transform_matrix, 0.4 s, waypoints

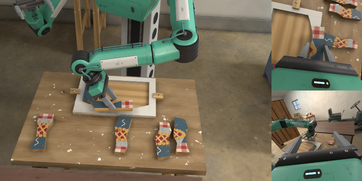R 496 -180 304, 58 81 -7, 81 -58 -5, 110. L 597 209 71, -19 50 -84, 93 38 1, 48. Camera 1503 690 1016, -70 -30 -65, -42 90 4
right matrix: 0.079 0.813 0.576 0.496 0.030 -0.580 0.814 -0.180 0.996 -0.047 -0.070 0.304; gripper: 0.110
left matrix: -0.321 0.927 -0.194 0.597 0.780 0.375 0.500 0.209 0.537 0.009 -0.844 0.071; gripper: 0.048

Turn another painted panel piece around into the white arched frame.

right matrix: 0.078 0.813 0.577 0.496 0.032 -0.580 0.814 -0.180 0.996 -0.045 -0.071 0.304
left matrix: -0.781 0.386 -0.491 0.512 0.327 0.922 0.205 0.242 0.532 -0.001 -0.847 0.071; gripper: 0.037
